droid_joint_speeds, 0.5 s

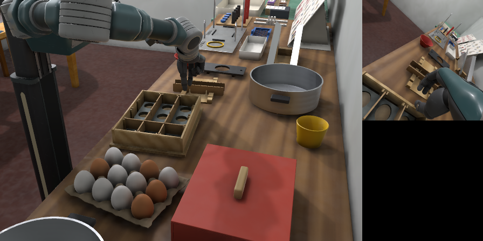R joints 104 33 -115 109 -58 37 138, 436 48 84, -1 3 -100, -12 99 3, 20, tips 15 29 124, 24 64 125, 6 64 125, -10 40 66, -21 39 59. Torso joints 660. Base. Camera 747 -964 566, -27 82 -50, 95 31 0

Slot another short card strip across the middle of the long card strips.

[-0.08, -0.56, 0.01, -0.38, -0.02, -0.11, 0.20, 0.79, 0.000, 0.000, 0.000, 0.000, 0.000, 0.000, 0.000, 0.000, 0.000, 0.000, 0.000, 0.000, 0.000, 0.000, 0.000, 0.000, 0.000, 0.000, 0.000]
